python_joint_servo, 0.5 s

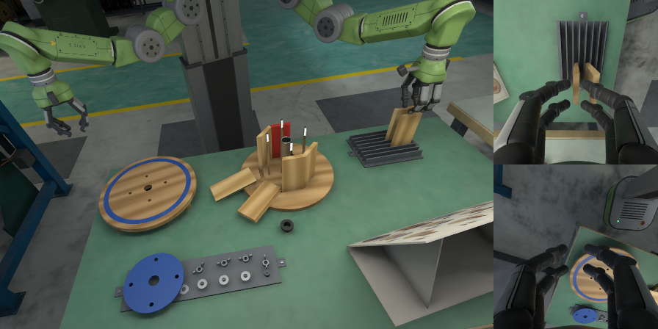R joints 75 -28 82 60 118 151 -54, 175 -556 212, 0 0 -100, -10 99 0, 24, tips 19 -20 147, 18 20 146, -18 20 147, -18 -20 146. L joints 21 30 19 59 126 140 87, 581 389 176, -1 -1 -100, -95 30 0, 16, tips 19 16 146, 18 -16 146, -18 -16 147, -18 16 146. Torso joints 806. Base. Camera 1041 -330 660, -68 25 -68, 42 90 -9
right.servo_j([1.317, -0.492, 1.426, 1.053, 2.052, 2.632, -0.937])
right.gripper.move(0.024)
right.move_thumb(0.019, -0.020, 0.147)
right.move_index(0.018, 0.020, 0.146)
right.move_middle(-0.018, 0.020, 0.147)
right.move_ring(-0.018, -0.020, 0.146)
left.servo_j([0.369, 0.526, 0.338, 1.032, 2.203, 2.447, 1.524])
left.gripper.move(0.016)
left.move_thumb(0.019, 0.016, 0.146)
left.move_index(0.018, -0.016, 0.146)
left.move_middle(-0.018, -0.016, 0.147)
left.move_ring(-0.018, 0.016, 0.146)
torso.move(0.806)
base.move(0.000, 0.000, 0.000)

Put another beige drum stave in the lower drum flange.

right.move_ring(-0.018, -0.021, 0.146)
left.servo_j([0.373, 0.540, 0.323, 1.028, 2.210, 2.424, 1.551])
left.move_middle(-0.018, -0.017, 0.147)
